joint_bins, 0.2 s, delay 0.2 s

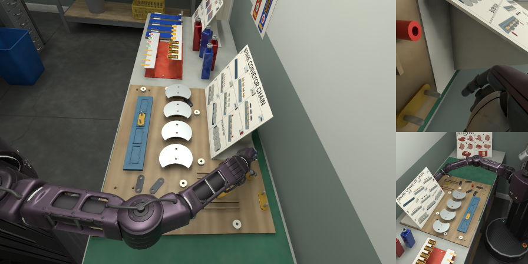R joints 99 66 -112 56 115 -24 -78, 624 -540 900, 48 -57 -67, 76 65 0, 44, tips 13 1 104, 13 78 105, 5 37 62, -9 34 55, -18 33 50. Torso joints 543. Base. Camera 177 -561 1527, 53 32 -78, 63 -77 11

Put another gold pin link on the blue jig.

119 127 132 126 131 133 125 137 128 128 128 128 128 128 128 128 128 128 128 128 128 128 128 128 128 128 128
